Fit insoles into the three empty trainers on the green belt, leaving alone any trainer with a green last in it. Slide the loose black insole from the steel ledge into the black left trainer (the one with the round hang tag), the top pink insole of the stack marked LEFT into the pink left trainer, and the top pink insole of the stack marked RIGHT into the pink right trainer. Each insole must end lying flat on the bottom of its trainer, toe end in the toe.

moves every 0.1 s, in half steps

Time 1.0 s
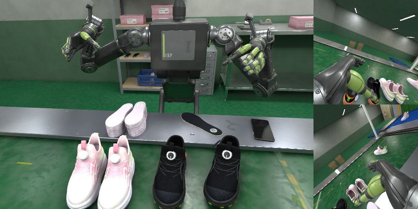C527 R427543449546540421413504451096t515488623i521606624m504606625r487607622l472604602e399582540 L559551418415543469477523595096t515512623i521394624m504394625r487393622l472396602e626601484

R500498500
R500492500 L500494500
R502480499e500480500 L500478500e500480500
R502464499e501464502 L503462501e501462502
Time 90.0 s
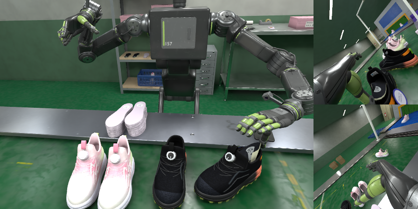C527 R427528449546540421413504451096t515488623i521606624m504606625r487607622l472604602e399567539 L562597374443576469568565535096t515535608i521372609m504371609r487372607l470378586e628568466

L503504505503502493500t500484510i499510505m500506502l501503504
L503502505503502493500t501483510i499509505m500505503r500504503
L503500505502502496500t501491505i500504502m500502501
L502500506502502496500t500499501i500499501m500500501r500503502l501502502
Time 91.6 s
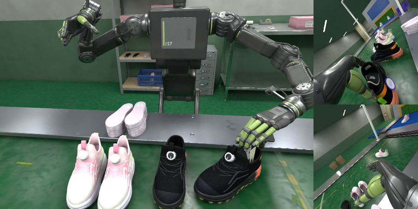C527 R427528448546540421413504451096t515488623i521606624m504606625r487607622l472604602e399567539 L565601378459589481582545535096t515511623i521397625m504399625r488398622l473400604e629561463

L502504503504502488500i501506500m500505500r500504500
L503504505506502487500t500493500i500504500m500505500r500505500l500505502
L500504504506502487500t500496500i500503500m500505500r500505500
L500504504506504487500t500496500i500505500m500505500r500505500l500503501
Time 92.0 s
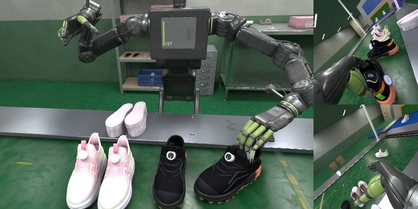C527 R427528448546540421413504451096t515488623i521606624m504606625r487607622l472604602e399567539 L566603378468594486587535536082t514501624i521404626m504405625r488404622l473409608e629558461

L502504503506504487500t500495500m500505500r500505500
L502506503505502485500i500504500m500505500r500505500l499502501
L500504504505502485500t500496500i500505500m500505500r500505500
L502504506506502487500t500496500i500505500m500505500r500505500l499502500
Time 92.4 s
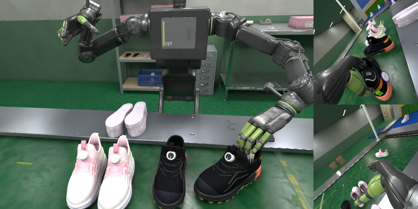C527 R427528449546540421413504451096t515488623i521606624m504606625r487607622l472604602e399567539 L567605379479597490591523535071t514496624i521411626m504411625r488410622l473412610e627556459

L503504505506502487500t501495500i500504500m500505500r500505500
L504504502504502488500i500505500m500505500r500505500l500502499e494484490
L502500503502502492500t500496500i500505500m500504500r500504500
Lt500498500i500501500m500501500l500501500
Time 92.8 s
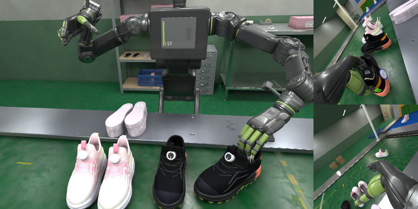C527 R427528448546540421413504451096t515488623i521606624m504606625r487607622l472604602e399567539 L567606379486599493593516534060t515492624i521417625m504417625r488416622l473415609e626553457

Lt500490500i500504500m500502500
Lt501482498i500508499m500505499
Lt501479497i500511499m500506499
Lt500503500i500498500m500499500
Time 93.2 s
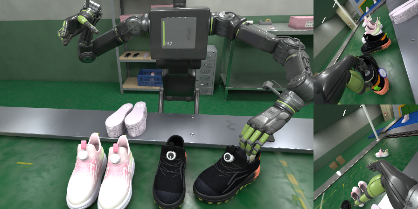C527 R427528449546540421413504451096t515488623i521606624m504606625r487607622l472604602e399567539 L568606380486599493593516534041t515479623i521425625m504421624r488417622l472415609e626553457

Lt500510501
Lt499513501
Lt500505500
L501498502501500497500
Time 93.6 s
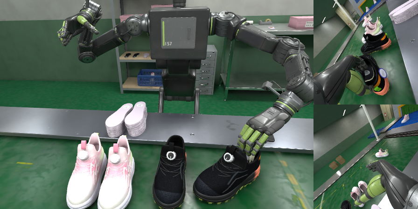C527 R427528448546540421413504451096t515488623i521606624m504606625r487607622l472604602e399567539 L567606379486599493593515534058t515490624i521418625m504417625r488417622l472415609e626553457

L498498501502500492500t500499500
L497500499503498486500t500499500
L496502500502498485500
L497502502501500483500
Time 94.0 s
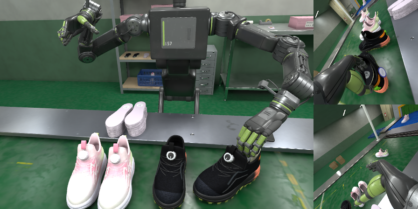C527 R427528449546540421413504451096t515488623i521606624m504606625r487607622l472604602e399567539 L567606379496600495593505535057t515489624i521418625m504418625r488417622l472415609e624551455

L498502501503500482500
L498504501504500483500
L498504501504500483500
L499504503504500483500
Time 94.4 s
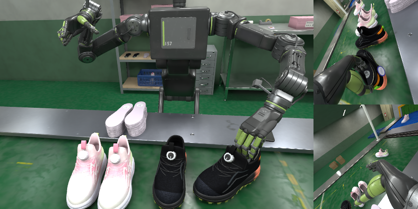C527 R427528449546540421413504451096t515488623i521606624m504606625r487607622l472604602e399567539 L567607379508600497593494535057t515489624i521418625m504417625r488417622l472415609e622548452

L499502503504500483500m499501501
L499506503504500483500
L501506502504500483500
L504510502503500482500
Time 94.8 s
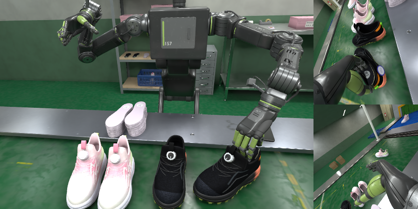C527 R426528449546540421413504451096t515488623i521606624m504606625r487607622l472604602e399567539 L566607379520598498592481535056t515489624i521418625m504418625r488417622l472415609e618546450

L504512502504500481500
L507514503505500485500
L508514502504500491500m500499502
hold
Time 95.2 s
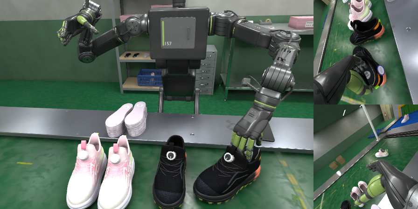C527 R426528449546540421413504451096t515488623i521606624m504606625r487607622l472604602e399567539 L566607379528596499590474534056t515489624i521418625m504419624r488417622l472415609e615545448

hold
Lm500497503
hold
L508516502503498498500m501497503
L506516501503498501500
L504518500503498501500m500496503
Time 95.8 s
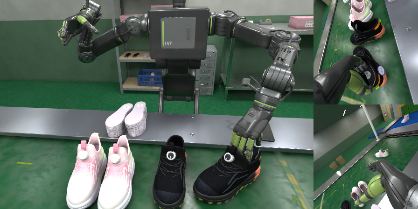C527 R426528449546540421413504451096t515488623i521606624m504606625r487607622l472604602e399567539 L565607379527596498590476535055t515489624i521418625m504421625r488417622l472415609e615545448

L504518500503498501500m500494503
L502518499m500492503
L502516499m500490503
L501516497m500489502
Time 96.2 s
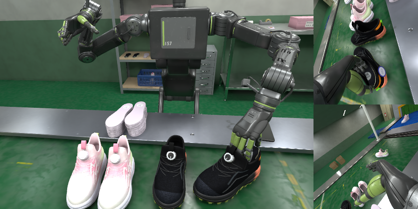C527 R427528449546540421413504451096t515488623i521606624m504606625r487607622l472604602e399567539 L565607378526597498591477536054t515489624i521418625m505424625r488417622l473416610e615545448

L498516497m499487502l500498499
L493506497m499499499l499496499
L493504500m500504498l498494499
Lm500505499l498493499
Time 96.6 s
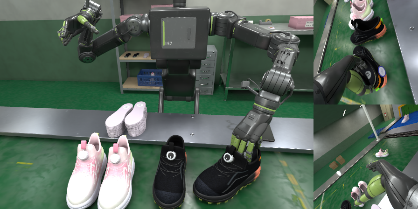C527 R427528449546540421413504451096t515488623i521606624m504606625r487607622l472604602e399567539 L565608378526596499590476536058t515489624i521418625m504414626r488417622l474421610e614546447

Lm500504499l498492499
Ll498491499
L496504500l498490498
L496502500503502505500l498489498e496496498
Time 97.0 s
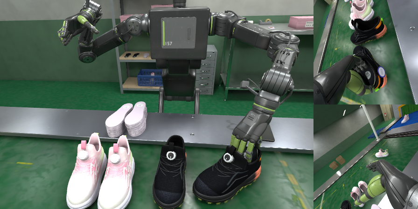C527 R427528449546540421413504451096t515488623i521606624m504606625r487607622l472604602e399567539 L564608377526596499590476536056t515489624i521418625m504418625r488417622l473420610e614546447

L497498499503502512500l498488498
L500494500505502518500l498488498
L501490502507502522500l500492498
L504486502503500524500
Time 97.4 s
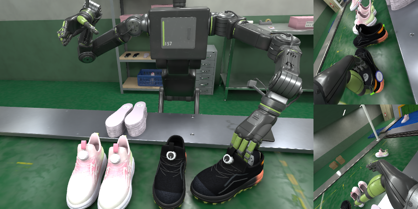C527 R426528448546540421413504451096t515488623i521606624m504606625r487607622l472604602e399567539 L563607377512599502593488535056t515489624i521418625m504418625r488417622l471408608e615547448

L507480503495500529500l500499500
L509476504488500534500l501503501
L509474504486500535500l501507502
L507476503488500534500t500504500i500496500m500496500r500496500l501503501
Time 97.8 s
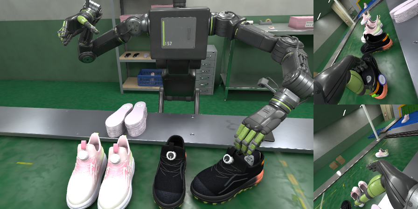C527 R427528449546540421413504451096t515488623i521606624m504606625r487607622l472604602e399567539 L564603378488599494593513534057t515489624i521418625m504418625r488417622l472412609e622551454

L503476501488498534500l501502501
L500478500488496529500t500507500i500492500m500492500r500493500l500495499
L500482500489496524500l500496499
L500488500492496521500t500508500i500492500m500492500r500493500l500495499
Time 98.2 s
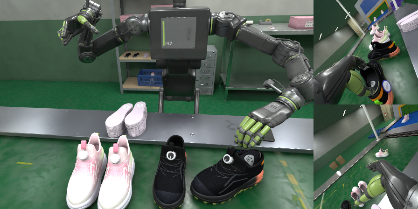C527 R427528449546540421413504451096t515488623i521606624m504606625r487607622l472604602e399567539 L563599377470594486588533534070t515495624i521411625m504411625r488410622l472408608e627556459

L500490500493496519500m500495500l500496499
L499490498493496519500t500508500i500493500m500493500r500492500l500494497
L497488499492498517500r500495500
L497490499493496516500t500507500i500493500m500493500r500492500l499494497
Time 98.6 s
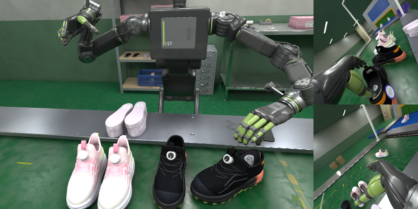C527 R427528448546540421413504451096t515488623i521606624m504606625r487607622l472604602e399567539 L562596376456588480581548534088t515505624i521402625m504402625r488402622l473402605e628560462

L497490499494496513500m500495500r500495500l500497499e504508507
L497492499495496510500t500507499i500495499m500492500r500493500l500496498
L496490498495496510500i500496499l500496498
L496492498495496510500t500506498i500493497m500492498r500493498l500494496
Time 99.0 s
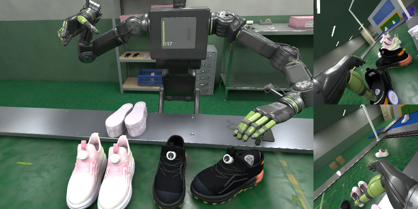C527 R427528449546540421413504451096t515488623i521606624m504606625r487607622l472604602e399567539 L561594375450583475575556535096t515512623i521395624m504394625r488394622l472397603e629562463

L493494497497496507500t500505498l499493496
L491496496498496504500t500505497i500494496m500494496r500494496l500496497
L487496494t500506497i500494497m500495497r500495497l499493495
L486496492499498503500t500508496i500492495m500493495r500492495l500494495
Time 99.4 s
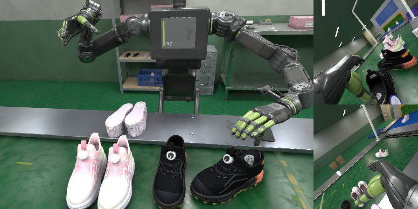C527 R427528448546540421413504451096t515488623i521606624m504606625r487607622l472604602e399567539 L558594374448581473573559536096t515518620i521387620m504387621r488387618l472392600e628564463

L487494491499496503500t500507496m500494496
L487494491498496504500t498509494i500492494m500492494r500492495l499492493
L486496492498496504500r500494496
L486498492498496501500t500507495i500492493m500492494r500493494l498489490
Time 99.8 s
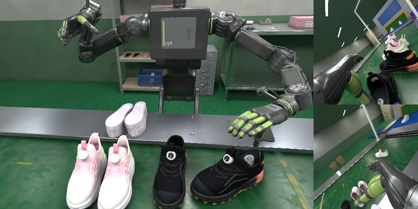C527 R427528449546540421413504451096t515488623i521606624m504606625r487607622l472604602e399567539 L555593371447579470570561537096t513528614i521379614m503378615r487378612l472386595e626565462

L486498492498496501500t502505496i500495496r500495495
L486496490498496504500t502507494i500492494m501493494r500493494l497490490
L487496491498496504500t501505495r500494495
L489498493t500504496
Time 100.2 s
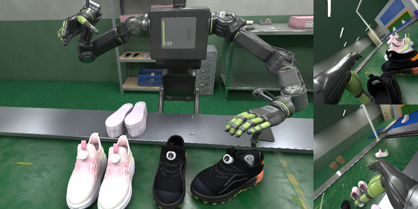C527 R427528448546540421413504451096t515488623i521606624m504606625r487607622l472604602e399567539 L552593369446578468568563538096t515535608i521371608m504371609r487370605l470376585e624566461

L493498497498498501500
Lt500501499
hold
hold
L500502493500498500500
